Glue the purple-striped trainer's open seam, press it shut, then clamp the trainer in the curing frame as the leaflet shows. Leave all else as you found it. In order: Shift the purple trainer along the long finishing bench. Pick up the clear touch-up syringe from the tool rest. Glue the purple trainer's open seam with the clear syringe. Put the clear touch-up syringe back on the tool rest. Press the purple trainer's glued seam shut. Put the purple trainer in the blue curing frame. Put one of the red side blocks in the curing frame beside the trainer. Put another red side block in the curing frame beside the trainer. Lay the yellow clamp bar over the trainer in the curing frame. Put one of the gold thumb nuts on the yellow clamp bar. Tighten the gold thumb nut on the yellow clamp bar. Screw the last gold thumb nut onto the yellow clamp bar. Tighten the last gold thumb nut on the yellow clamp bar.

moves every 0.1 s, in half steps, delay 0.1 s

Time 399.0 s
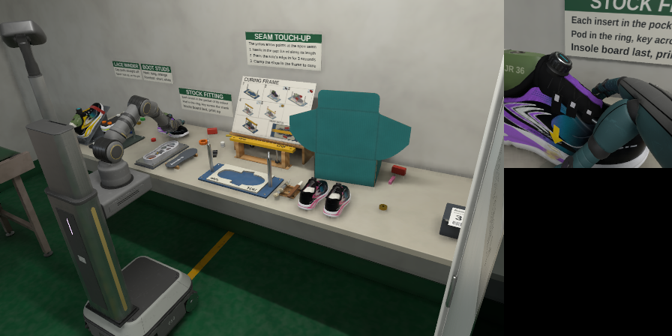C529 R372718783460569560568478570080t513481598i518598599m504599600e361644677

R496460495484502480500
R481462511478504471500
R471466522474504466500
R467468528473504465500
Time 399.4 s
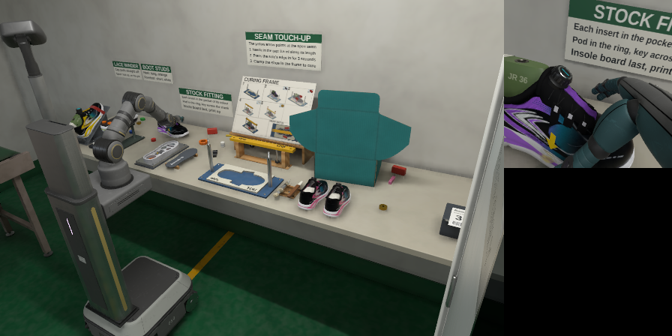C529 R372713782469578555566477571080t513481598i518598599m504599600e357638675

R466470530471504464500
R465470532472506462500
R464470533472506462500
R464470533474504463500
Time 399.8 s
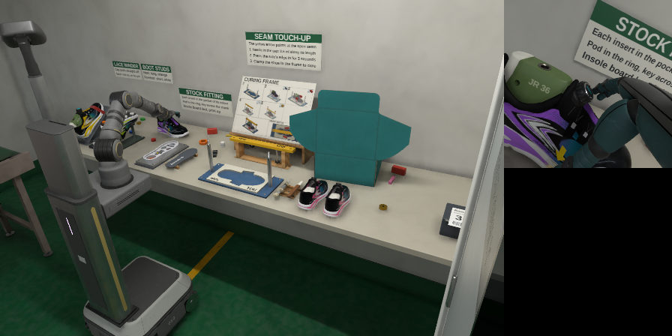C529 R367709786484589543563476573080t513481598i518598599m504599600e340637679

R466472530476504467500
R475482520482502476500
hold
hold
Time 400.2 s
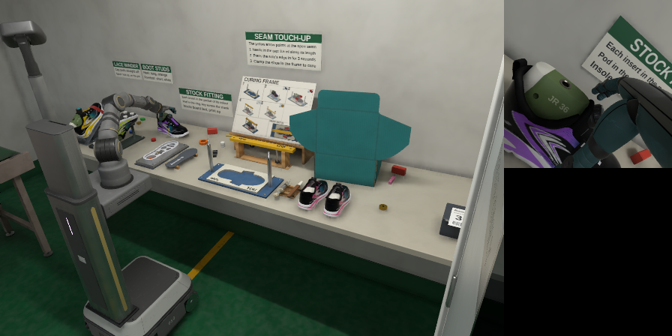C529 R362705791503596529560475576080t513481598i518598599m504599600e329643683

R503498499
hold
hold
R505516511t500505502i500494503m500494503
